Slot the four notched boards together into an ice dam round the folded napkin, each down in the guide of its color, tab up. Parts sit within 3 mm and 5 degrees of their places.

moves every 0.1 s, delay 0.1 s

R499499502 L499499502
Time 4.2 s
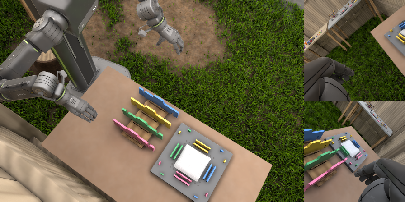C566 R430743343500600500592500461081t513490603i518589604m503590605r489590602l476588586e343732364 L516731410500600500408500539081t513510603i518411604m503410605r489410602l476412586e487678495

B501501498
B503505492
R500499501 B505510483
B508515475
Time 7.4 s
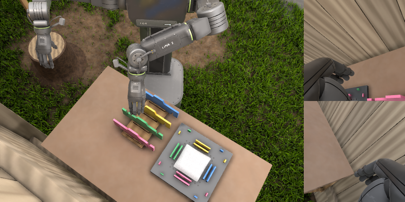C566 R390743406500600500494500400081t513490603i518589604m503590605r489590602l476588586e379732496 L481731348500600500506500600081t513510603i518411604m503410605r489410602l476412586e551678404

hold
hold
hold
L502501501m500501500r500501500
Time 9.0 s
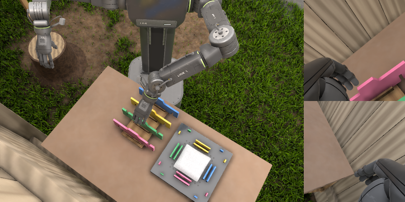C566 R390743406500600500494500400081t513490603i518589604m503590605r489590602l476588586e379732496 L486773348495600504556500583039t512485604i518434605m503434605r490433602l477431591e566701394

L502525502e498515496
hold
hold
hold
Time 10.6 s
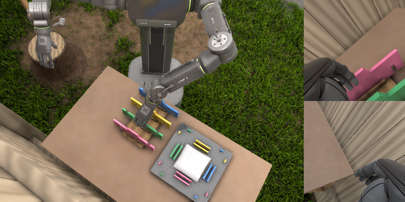C566 R390743406500600500494500400081t513490603i518589604m503590605r489590602l476588586e379732496 L486782348494600504558500581035t513484604i518437605m503437605r490436602l477436591e566707392

L502537500t500497500i500505500m500504500r500505500l500505500
L501535501t500497500i500505500m500504500r500505500l500505500e494522497
L501528501t500497500i500505500m500504500r500505500l500505500e496520498
L501520501t500497500i500505500m500504500r500505500l500505500e497519498
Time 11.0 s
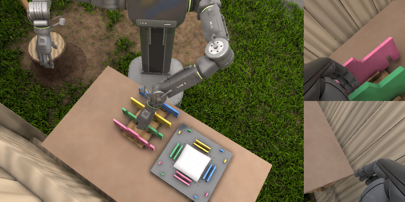C566 R390743406500600500494500400081t513490603i518589604m503590605r489590602l476588586e379732496 L487794348494600504558500581026t513481604i518443605m503441605r490442602l477443592e564715391

L501511501t500497500i500505500m500504500r500505500l500505500e499512499
L501505501t500497500i500505500m500504500r500505500l500505500
Lt500496500i500505500m500504500r500505500l500505500
Lt500496500i500505500m500504500r500505500l500505500
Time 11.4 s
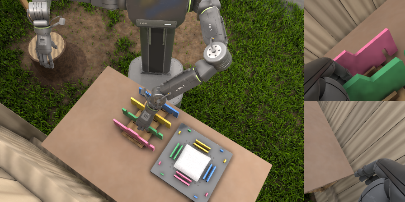C566 R390743406500600500494500400081t513490603i518589604m503590605r489590602l476588586e379732496 L487798348494600504558500581017t513477604i518450605m504446605r490449602l477449592e564718391

Lt500496500i500505500m500504500r500506500l500505500
Lt499496500i500506500m500504500r500506500l500505500
Lt499496500m500504500r500505500
Lt500501500i500501499m500504500r500501499
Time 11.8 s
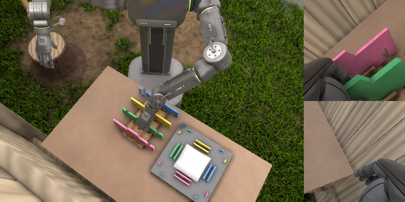C566 R390743406500600500494500400081t513490603i518589604m503590605r489590602l476588586e379732496 L486798348494600504558500581008t513474605i518455606m504451605r489455603l477455592e564718391

Lm500504500r500500499
Lm500504500
Lt500495499i500503499m500499500l500503500
Lt500490498i500506499m500500499r500501500
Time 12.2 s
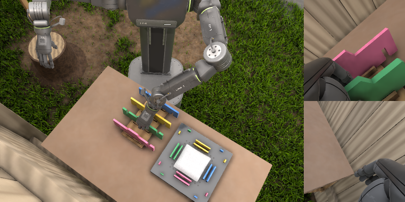C566 R390743406500600500494500400081t513490603i518589604m503590605r489590602l476588586e379732496 L487798348494600504558500581008t513475605i518455605m503455605r489455602l477456592e564718391

Lt501486496i499507498m500501498
Lt501486496i499507497m500502499l501502499
L501500501r500502499
hold
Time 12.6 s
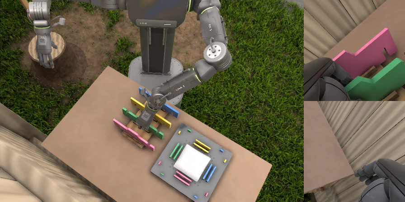C566 R390743406500600500494500400081t513490603i518589604m503590605r489590602l476588586e379732496 L487798348494600504558500581005t513473604i517456605m503455604r489456602l476458592e564718391

hold
hold
L501490501
L501480501
L501463501
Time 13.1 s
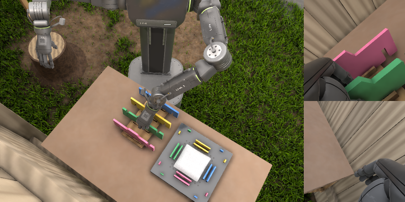C566 R390743406500600500494500400081t513490603i518589604m503590605r489590602l476588586e379732496 L487796348494600504558500581005t513473605i518456605m503455604r489456602l476458592e564717391

L502450501
L506440498e511464507
L511438494500498500500t500488496i499509497l501500500e513463509
L516447489500492500500e511470508
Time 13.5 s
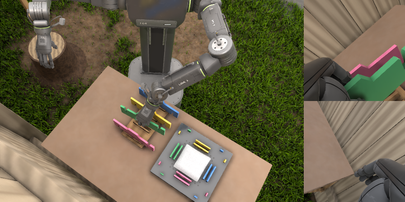C566 R390743406500600500494500400081t513490603i518589604m503590605r489590602l476588586e379732496 L488779347494600504558500582005t513473604i517455606m503455604r489457602l477459591e568706393

L520459486500484500500e508476507
L522473484501479500500e504484505
L523481483501476500500e502488504
L523488483501476500500e500491503
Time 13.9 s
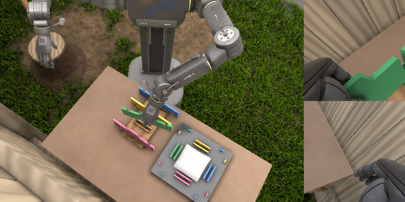C566 R390743406500600500494500400081t513490603i518589604m503590605r489590602l476588586e379732496 L494768342493600504540499591005t513472604i517455606m503455605r489457602l477458592e570700395

L524491483501475500500e498493502
L524493483501475500500e497495501
L523495483501475500500e496496501
L523497483500476500500
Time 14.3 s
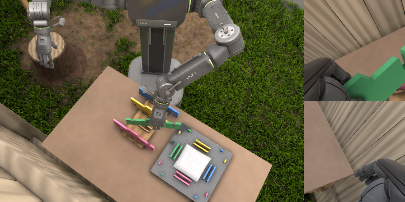C566 R390743406500600500494500400081t513490603i518589604m503590605r489590602l476588586e379732496 L502766336492600503514498599005t513472604i517455606m503455605r489457602l477458592e570697396

L524498483500476500500t499489497i500510496l499500500
L524498483500476500500
L524499483501475500500
L524500483501475500500
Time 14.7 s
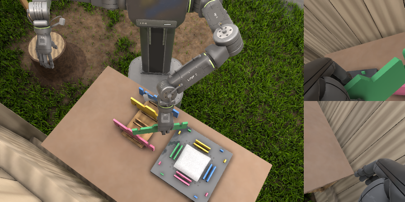C566 R390743406500600500494500400081t513490603i518589604m503590605r489590602l476588586e379732496 L509765330492600502486497599005t513473605i518456606m503455605r489456602l476458592e569698395

L524501483501475501500
L524503483500476501500e488504497
L524505483500476500500e487506497
L524508483501476500500
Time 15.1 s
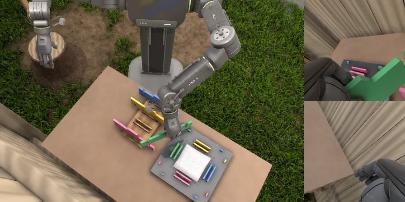C566 R390743406500600500494500400081t513490603i518589604m503590605r489590602l476588586e379732496 L517767324490600500459496591005t513473605i518456606m503455604r489456602l476458592e566699394

L524511483501475500500e488521493
L525518483501475501500e489528492
L524526483500476501500
L522536485500479501500
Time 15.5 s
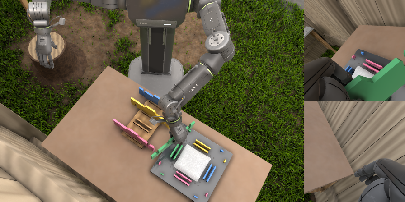C566 R390743406500600500494500400081t513490603i518589604m503590605r489590602l476588586e379732496 L524772318490599499436494577005t513473605i518456606m503455604r489456602l476458592e562707392

L518543488500483500500t500487496l501501500
L512542493500489500500
L508536497
L504523500
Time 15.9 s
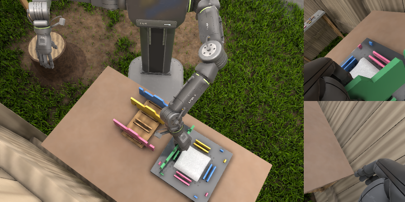C566 R390743406500600500494500400081t513490603i518589604m503590605r489590602l476588586e379732496 L529785314490599498425494566005t513473605i518456606m503455604r489456602l477458592e558717391

hold
hold
hold
hold
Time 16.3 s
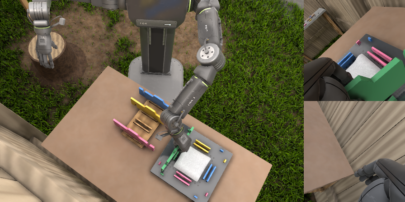C566 R390743406500600500494500400081t513490603i518589604m503590605r489590602l476588586e379732496 L529789314490599498425494566005t513473605i518456606m503455604r489456602l477458592e558719391

L501499500499496500500
L500499500498493500500
L500499501498493500500
L500500502
L501505502
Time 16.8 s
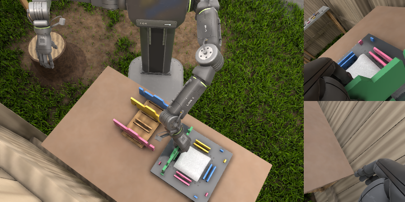C566 R390743406500600500494500400081t513490603i518589604m503590605r489590602l476588586e379732496 L529789314490599495421495561005t513473605i518456606m503455604r489456602l477458592e556720391

L501510501500499500500
L501514501
L501515501
L501513501
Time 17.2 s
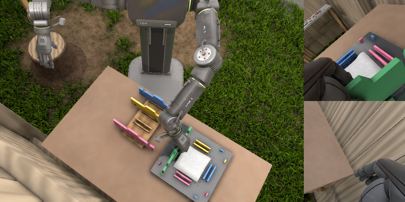C566 R390743406500600500494500400081t513490603i518589604m503590605r489590602l476588586e379732496 L529792314490599495420495560005t513473605i518456606m503455604r489456602l477458592e555723391

L501511502
L501507502
hold
hold
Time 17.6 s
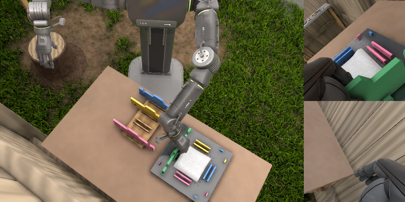C566 R390743406500600500494500400081t513490603i518589604m503590605r489590602l476588586e379732496 L529796314490599495420495560005t513473605i518456606m503455604r489456602l477458592e554725391

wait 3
L501500501
hold
hold
Lt500491497i499507497m500501500
L501499501t500497499i500502499m500501500r501500500
Lt500501500i500499500m500499500r500499500l500499500
Lt500501500i500498500m500498500r500498500l500498500
Lt500501500i500498500m500497500r499498500l500497500
Lt500502500i500498500m500497500r500497500l500497500
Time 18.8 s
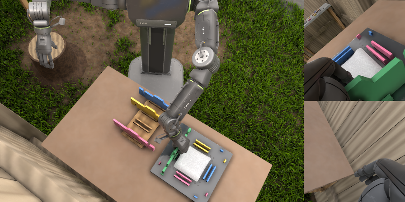C566 R390743406500600500494500400081t513490603i518589604m503590605r489590602l476588586e379732496 L529796314490599495420495560009t513475605i518454606m503454605r489455602l477457592e554725391

Lt500505500i500493500m500493500r500493500l500493500
Lt500509500i500486500m500488501r500487500l499485500
Lt500513500i500483500m500486501r500483501l499483501
Lt500509500i500486500m500487501r500488501l500484500
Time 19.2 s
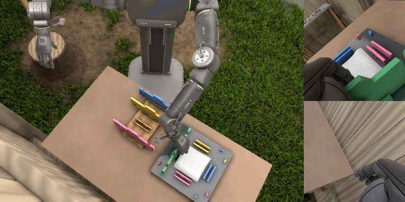C566 R390743406500600500494500400081t513490603i518589604m503590605r489590602l476588586e379732496 L529796314490599495420495560025t513482605i518444606m503444605r489445602l477445592e554725391

L502498502t500504500m500492500r500491500l500489499
Li499497500l501494499
hold
Ll500499500
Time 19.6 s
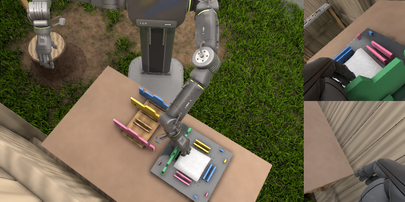C566 R390743406500600500494500400081t513490603i518589604m503590605r489590602l476588586e379732496 L529795314490599495420495560042t513488605i518433606m503434605r489433602l477432592e554725391

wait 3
L501491501e497493499
L501482501
L501469501
L501459501
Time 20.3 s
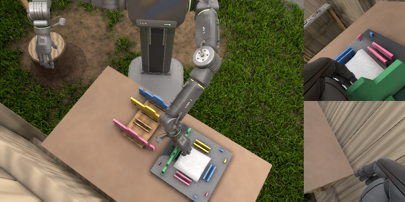C566 R390743406500600500494500400081t513490603i518589604m503590605r489590602l476588586e379732496 L529792314490599495420495560042t513488605i517433606m503434605r489433602l477431592e555721391

L501453501
L501451501
L501457502
L501466502
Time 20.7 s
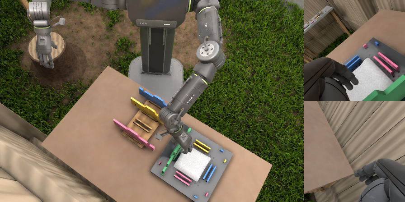C566 R390743406500600500494500400081t513490603i518589604m503590605r489590602l476588586e379732496 L529778314490599495420495560042t513488605i517433606m503434605r489433602l477431592e558713391

L501479501
L502489501
hold
hold
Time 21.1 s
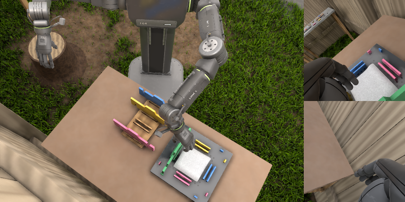C566 R390743406500600500494500400081t513490603i518589604m503590605r489590602l476588586e379732496 L529771314490599495420495560042t513488605i517433606m503434605r489433602l477431592e558710391

hold
hold
B500505495
B499513486
B499522476
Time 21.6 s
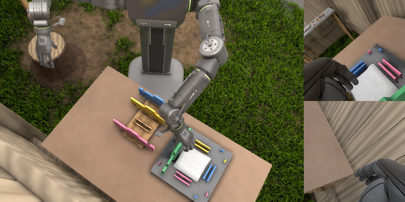C566 R389743407501600500493500400081t513490603i518589604m503590605r489590602l476588586e382732498 L528771314491599495421495561042t513488605i517433606m503434605r489433602l477431592e559710390

B498531467
B498540458
B499547450
B499553443
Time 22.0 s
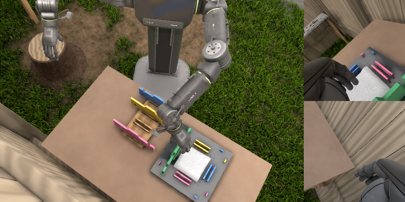C566 R397743420500600500482500402081t513490603i518589604m503590605r489590602l476588586e400732512 L524771312490599496428495569042t513488605i517433606m503434605r489433602l477431592e564710384

B499559437
B499563432
B500566429
B500568427
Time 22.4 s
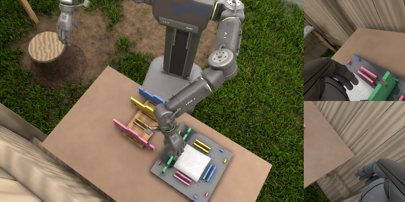C566 R412743441500600500463500407081t513490603i518589604m503590605r489590602l476588586e435732531 L515771310489599499443495582042t513488605i517433606m503434605r489433602l477431592e568710372

B500569426
B500568427
B499566429
B499563432
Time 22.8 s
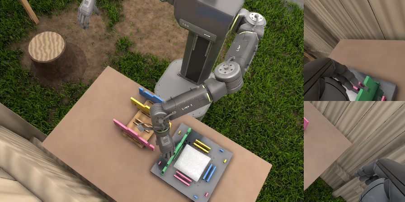C566 R434743460500600500444500417081t513490603i518589604m503590605r489590602l476588586e476732543 L505771309489599501463495593042t513488605i517433606m503434605r489433602l477431592e570711358

B499558437
B499553443
B499546450
B499539458
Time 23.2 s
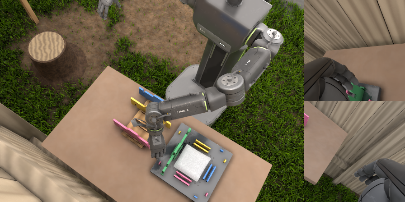C566 R454743472500600500429500429081t513490603i518589604m503590605r489590602l476588586e509732546 L497771310490599503480495598042t513488605i517433606m503434605r489433602l477431592e570711348

B499531467
B499522476
B499513486
hold
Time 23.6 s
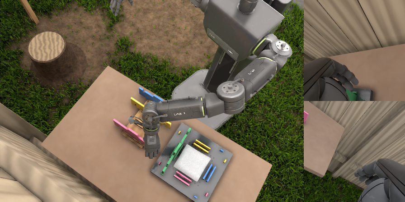C566 R466742476500600500423500436081t513490603i518589604m503590605r489590602l476588586e524732545 L493771311490599504490495599042t513488605i517433606m503434605r489433602l477431592e569711343

hold
hold
hold
hold
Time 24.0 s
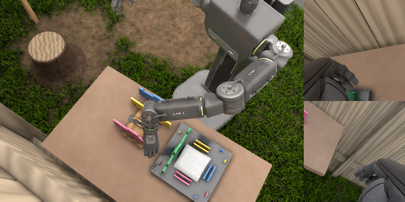C566 R465743477500600500423500437081t513490603i518589604m503590605r489590602l476588586e524732545 L492771312490599504490495599042t513488605i517433606m503434605r489433602l477431592e569710343

L500500502500503500500
L497500507500507500500
L492500513499512499500
L489500518499517499500
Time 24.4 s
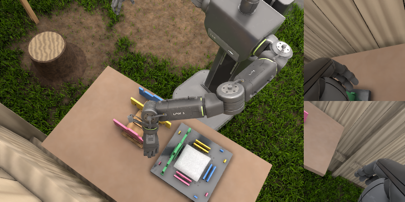C566 R466743476500600500423500437081t513490603i518589604m503590605r489590602l476588586e524732545 L491771313490599504494495600042t513488605i517433606m503434605r489433602l477431592e569710343

L487500521498520498500
L485501523498523498500
L484501525498524498500
L484502526498525499500
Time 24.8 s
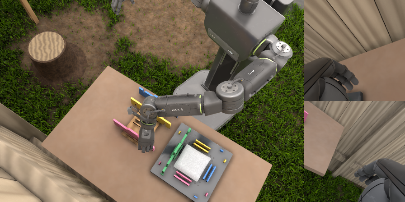C566 R466743477500600500423500437081t513490603i518589604m503590605r489590602l476588586e524732545 L487771320494600504517497599042t513488605i517433606m503434605r489433602l477431592e568710343

L484503527498525499500e495500505
L484505527498524499500e494502506
L484510526498523499500e494505507
L486516524498521499500e493509507
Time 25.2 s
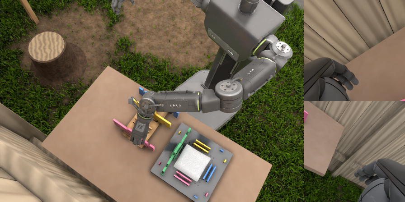C566 R466743477500600500423500437081t513490603i518589604m503590605r489590602l476588586e524732545 L481773328497600503543499590042t513488605i517433606m503434605r489433602l477431592e567710345

L490522518499516500500
L493523512499510500500
L497517507
L500510503
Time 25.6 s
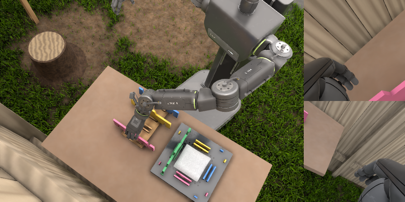C566 R466743477500600500423500437081t513490603i518589604m503590605r489590602l476588586e524732545 L477780334498600502558500582042t513488605i517433606m503434605r489433602l477431592e565714347

hold
hold
hold
L501506499t500497500i500503500m500503500r500503500l500503500
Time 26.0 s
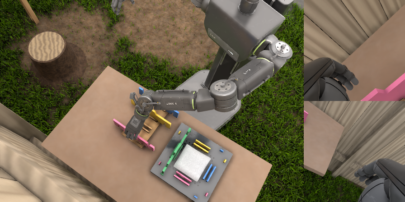C566 R466743477500600500423500437081t513490603i518589604m503590605r489590602l476588586e524732545 L477781334498600501559500581042t513488605i517433606m503434605r489433602l477431592e565715347

L501514497t500495500i500505500m500505500r500505500l500505500e498517500
L501524497t500495500i500506500m500505500r500505500l500505500
L501530497500499501500t500495500i500506500m500505500r500505500l500505500
L501532499t500495500i500506500m500505500r500505500l500505500
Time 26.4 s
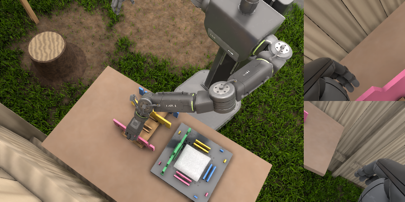C566 R466743477500600500423500437081t513490603i518589604m503590605r489590602l476588586e524732545 L476788334498600502558500581031t513483605i517440606m503440605r489438602l477437592e564721347

L502530500t500494500i500506500m500505500r500505500l500505500
L502524500t500494500i500507500m500505500r500505500l500505500
L502517500500500500500t500494500i500507500m500505500r500505500l500505500
L502510500t500494500i500507500m500506500r500505500l500505500
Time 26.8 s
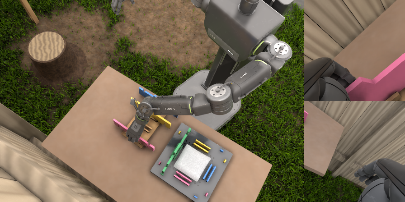C566 R466743477500600500423500437081t513490603i518589604m503590605r489590602l476588586e524732545 L477797333497600502558500582017t513476605i517448606m503446606r489445602l477443592e563726348

Lt500494500i500507500m500506500r500505500l500505500
Lt500494500i500507500m500506500r500505500l500505500
Lt500494499i500507499m500506499r500505500l500505500
Lt500499499i500502499m500506500r500505500l500505500
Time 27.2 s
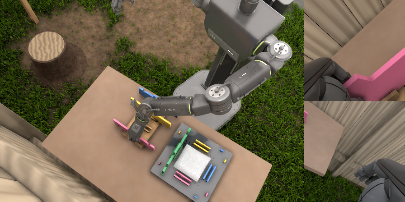C566 R466743477500600500423500437081t513490603i518589604m503590605r489590602l476588586e524732545 L477798333497600502558500582006t513472606i518453607m503453606r489451602l477450592e563727348

L501500500t500494498i500506498m500501499r500508500l500507500
Lt501488497i500507498m500501499r500508500l500508500
Lt501483495i499509497m500501498r501502499
Lt501482494i499508497m500503498r501504498l501501500
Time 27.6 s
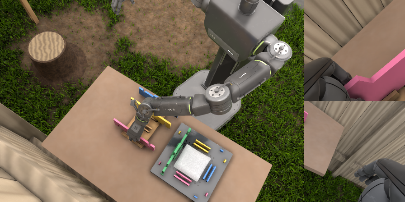C566 R466743477500600500423500437081t513490603i518589604m503590605r489590602l476588586e524732545 L476798333498600502558500582005t513473606i518456606m503454605r488456603l476457592e563727348

Lt501483494m500502499l501502499
Lr501502499
Lr501503499l501501499
L502495500
L502487500
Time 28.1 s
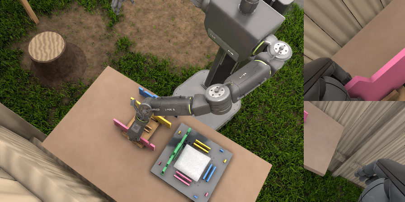C566 R466743477500600500423500437081t513490603i518589604m503590605r489590602l476588586e524732545 L476798333498600502558500581005t513472605i517455606m503454605r489455603l477457592e563727348

L502473500
L502459499
L504447498e506468493
L507439495e509463491
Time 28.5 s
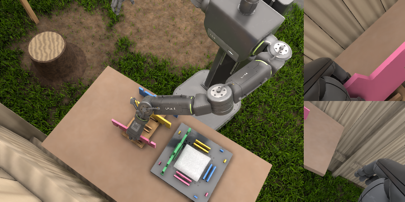C566 R466743477500600500423500437081t513490603i518589604m503590605r489590602l476588586e524732545 L477789333497600502558500582005t513471605i518454606m503454605r489456603l477457591e565721346

L515439487e519463484
L526446477501501500500e528466476
L537459467501502500500
L545472459502502499500
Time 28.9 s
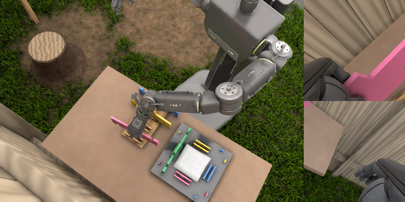C566 R466743477500600500423500437081t513490603i518589604m503590605r489590602l476588586e524732545 L481771329497600502558500581004t514471605i518454606m503454605r489456603l477457591e573709339

L549483455502503499500
L551491453e549493469
L552496453501503499500e550494473
L553499454
